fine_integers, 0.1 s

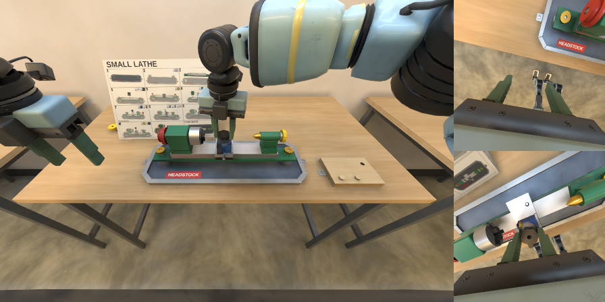R 539 9 156, 0 0 -100, -19 -98 0, 34. L 396 297 212, 1 0 -100, 1 -100 0, 69. Base. Head 0 46. Camera 198 0 441, 69 0 -72, 0 -100 0
53948,879,15625,31261,-3001,-13,3401,39624,29724,21230,-31414,-117,-196,6870,0,0,0,7,8084

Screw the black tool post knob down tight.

53963,844,15543,29502,-11021,-30,2416,39626,29731,21172,-31414,-117,-181,6870,19,-11,1,-1,8085
